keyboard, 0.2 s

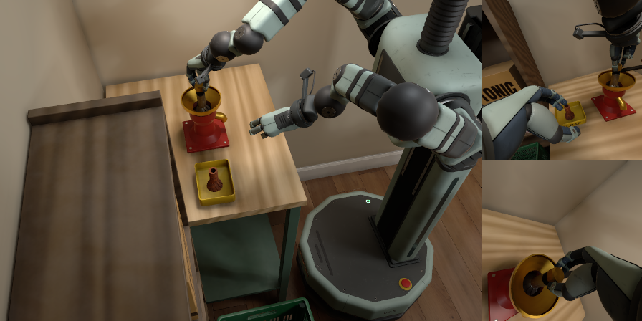R -128 829 919, 0 100 0, -70 0 71, 20, tips 11 23 104, 20 56 105, 5 55 104, -9 35 47. L 45 809 748, -24 82 51, 91 1 41, 42, tips 13 -12 104, 20 -66 105, 5 -66 105, -9 -34 55. Base. Camera 1833, -1 78 62, 100 2 0

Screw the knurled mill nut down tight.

R> s2 e12 x15 L> s1
